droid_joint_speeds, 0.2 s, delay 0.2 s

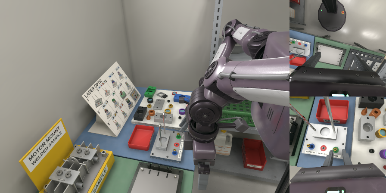R joints 62 86 -114 131 -11 -43 -82, 357 -282 59, 50 2 -87, 4 -100 0, 28. L joints 150 34 -129 139 -54 32 -172, 323 130 303, 0 0 -100, 0 100 0, 110. Torso joints 828. Base. Camera 387 491 782, 15 -82 -56, -99 -12 -9

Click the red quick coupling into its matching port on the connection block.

[0.19, 0.60, -0.33, -0.15, 0.21, 0.51, -0.29, 0.74, -0.01, -0.01, -0.01, 0.00, 0.01, -0.02, 0.00, 0.00, 0.005, 0.000, 0.000, 0.00]
